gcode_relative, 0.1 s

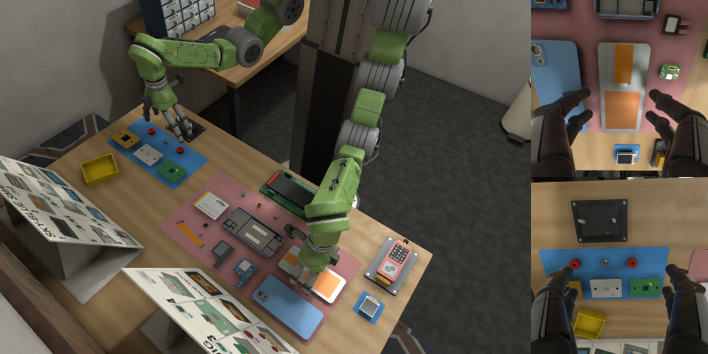R 425 -284 106, 0 0 -100, 0 100 0, 126, tips 18 -74 147, 18 74 147, -18 74 147, -18 -74 147. L 517 314 37, -1 0 -100, -100 0 1, 82, tips 18 49 147, 18 -49 147, -18 -49 147, -18 49 147. Base. Camera 894 444 889, -50 -37 -79, -61 79 1

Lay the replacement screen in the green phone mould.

T2 G91 G1 X0.0 Y0.0 Z0.0 A0.0 B0.0 C0.0 S83.0
